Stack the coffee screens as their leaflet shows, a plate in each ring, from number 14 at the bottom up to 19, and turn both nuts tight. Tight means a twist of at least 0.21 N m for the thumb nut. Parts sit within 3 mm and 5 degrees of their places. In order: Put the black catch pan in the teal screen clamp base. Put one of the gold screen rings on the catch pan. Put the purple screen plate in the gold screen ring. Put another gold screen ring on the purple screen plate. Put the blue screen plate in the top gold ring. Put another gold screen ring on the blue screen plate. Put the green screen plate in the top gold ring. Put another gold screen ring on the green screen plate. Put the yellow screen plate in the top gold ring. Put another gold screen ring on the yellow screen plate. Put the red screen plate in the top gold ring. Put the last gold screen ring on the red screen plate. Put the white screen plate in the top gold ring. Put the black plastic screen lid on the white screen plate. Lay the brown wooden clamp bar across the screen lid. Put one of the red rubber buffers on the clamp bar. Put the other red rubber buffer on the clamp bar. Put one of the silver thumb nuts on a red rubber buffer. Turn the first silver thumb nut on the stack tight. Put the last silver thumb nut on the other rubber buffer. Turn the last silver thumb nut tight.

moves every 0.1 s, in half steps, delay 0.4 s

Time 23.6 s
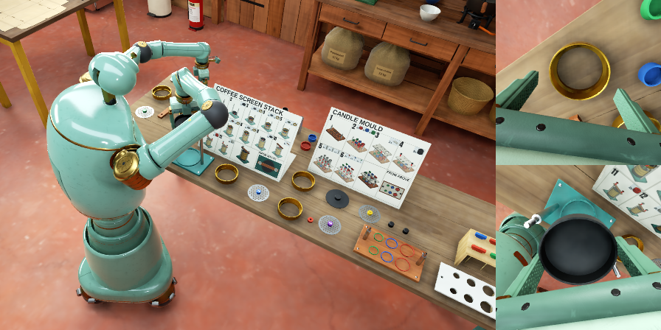C547 R457770549500600500596500527098e489698486 L464807666500600500530500405110e400739634

R498596499
R498580499
R498560499
R498530499
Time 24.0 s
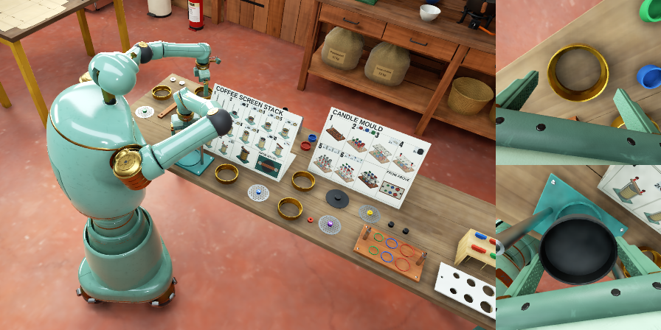C547 R457792550500600500596500527098e492710491 L464807666500600500530500405110e401740634

hold
R498498499
hold
hold
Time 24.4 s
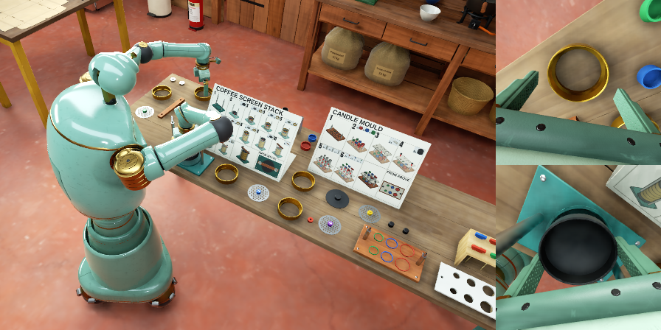C547 R457808549500600500596500527098e493721495 L464807666500600500530500405110e401740634

hold
hold
L501498498
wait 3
R500514500 L500522500
R501526498 L503544502
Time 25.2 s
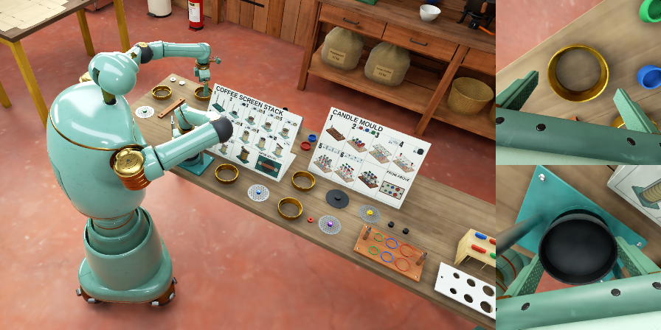C547 R457809549500600500596500527098e493722495 L464807666500600500530500405110e401740634

R501526498 L503552502
R500518500 L502540501
R498514499 L498524499
R498512499 L498510499
R498508499
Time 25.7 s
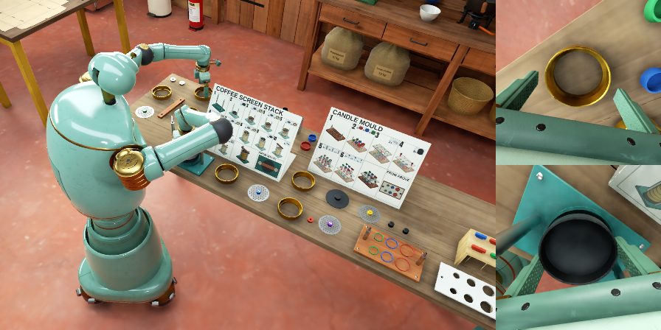C547 R457811549500600500596500527098e493724496 L465810666500600500530500405110e403742633

hold
L500498500500500500460
L500498500500500500460
L500498500500500500460
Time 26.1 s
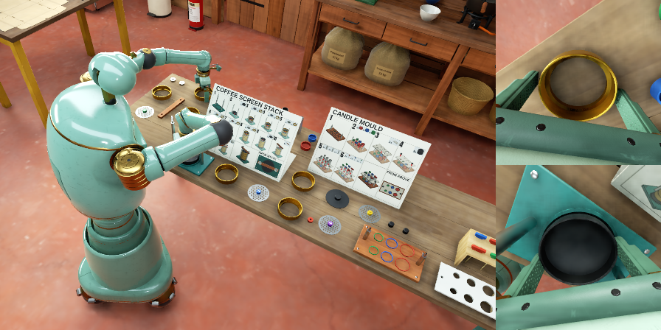C547 R457815549500600500596500527098e493726496 L465818666500600500530500405110e404746631

L500498500500500500490
L500498500500500500490
L500498500500500500490
hold
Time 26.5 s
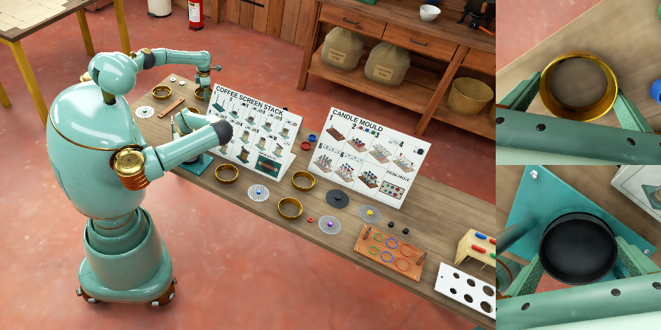C547 R457815549500600500596500527098e493726496 L465818666500600500530500405099e404746631

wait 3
R498508499500500500514
hold
hold
L500500500
R503492500 L500484500
R503462500499500502500 L500458497
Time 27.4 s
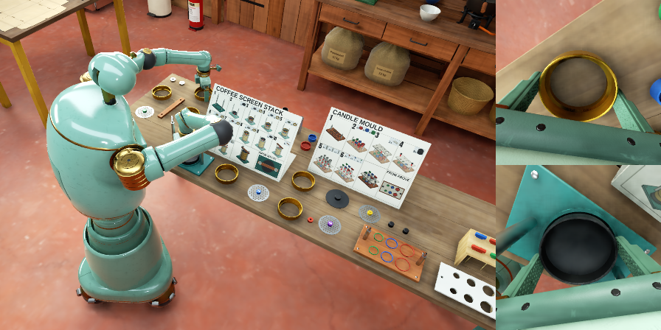C547 R457815549500600500596500527102e493726496 L465818666500600500530500405099e405746631

R500426500 L499428492
R497402498 L497404485e477446513
R497392498 L494396475500502500500e474442513
R498390499 L494398465500504500500e473446512
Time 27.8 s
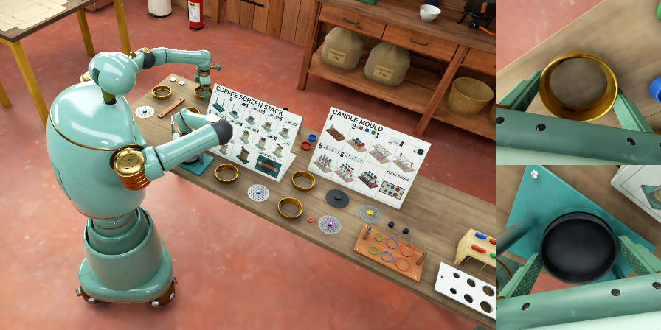C547 R457813550500600500596500527110e493726496 L465816666500600500530500405099e404745632

R500388500 L493404454500504500500e473450509
R498390499 L490412441499506502500e478452505
R503390492 L490418429499508502500
R511394480500502500500 L489428417499508502500
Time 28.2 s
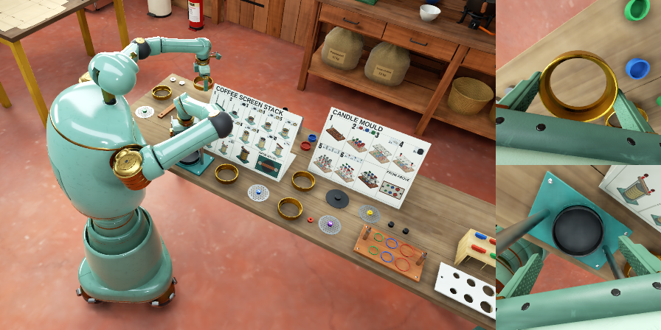C547 R457792549500600500596500527110e493714492 L465796662500600501529500404099e399735635

R524414460500506500460 L487440410497508500500
R540442437498508499460 L487450403497510500500
R549474419497508500460 L487458398499510502500
R554506410499510502469e520504404 L486468395499510502500
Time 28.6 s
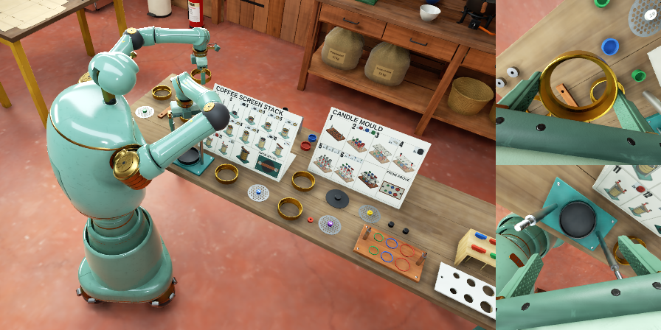C547 R458769548500600501596500527110e490701486 L463778649501600501524501403099e393725636

R556526409500512500500e518512400 L487476393499512502500
R556534409498510499500 L486482392497512500500
R556536407498510499500 L484484391497512500500
R556538407497510500500 L484486391499512502500
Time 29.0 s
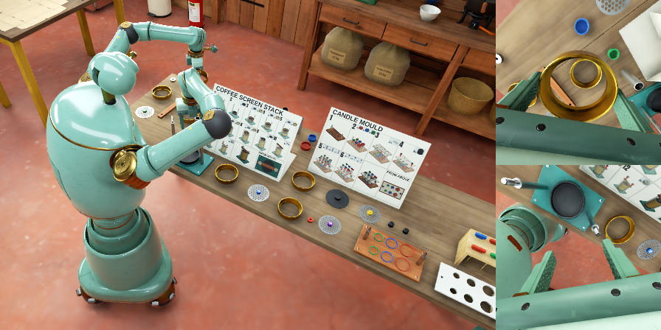C547 R466759535500600501598500522054e492694470 L461768629501600501518501402099e389718636

R556538407497510500500 L486484389499512502500
R556538407498510499500 L486484389499512502500
R554536410498510499500 L486486392497510500500
R555538408498510499500 L484486391497510500500
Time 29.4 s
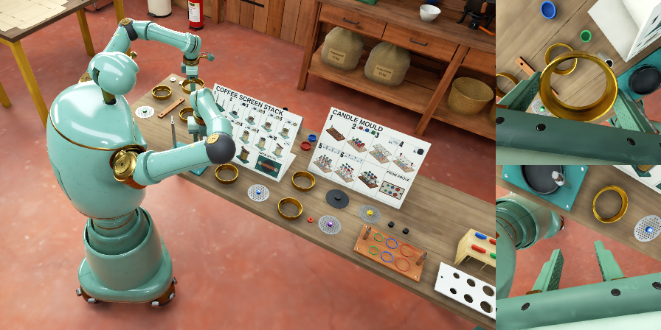C547 R479766516500600501599500514046e495698448 L458764606501600501509501400099e391713634

R555538408498510499500 L486486392497512500500
R556538407498510499500 L486486389499512502500
R556536407498510499500 L486486389499512502500
R555536408498512499500e462564429 L486486392497512500500
